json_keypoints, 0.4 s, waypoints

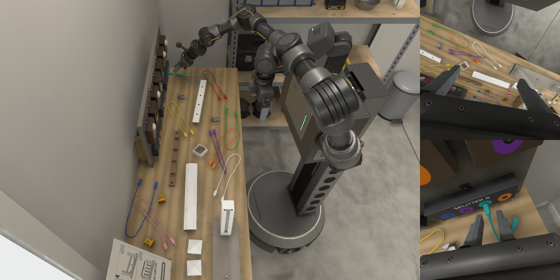R 581 -662 890, 64 -18 -75, -27 -96 0, 26. L 314 39 1281, 0 0 -100, 0 100 0, 110. Base. Camera 605 750 2101, -9 -58 -81, -99 16 0
{"right": {"points": [504.5, -640.3, 979.5, 587.5, -639.8, 889.9, 575.0, -683.7, 889.6]}, "left": {"points": [313.6, 39.5, 1400.6, 313.5, 104.5, 1280.6, 313.5, -25.5, 1280.6]}, "base": [0.0, 0.0, 0.000]}

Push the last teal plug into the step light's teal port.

{"right": {"points": [489.1, -635.6, 983.2, 566.6, -660.7, 892.2, 540.9, -698.4, 892.1]}, "left": {"points": [313.9, 39.4, 1400.3, 313.9, 104.4, 1280.3, 313.9, -25.6, 1280.3]}, "base": [-0.1, 0.0, 0.000]}
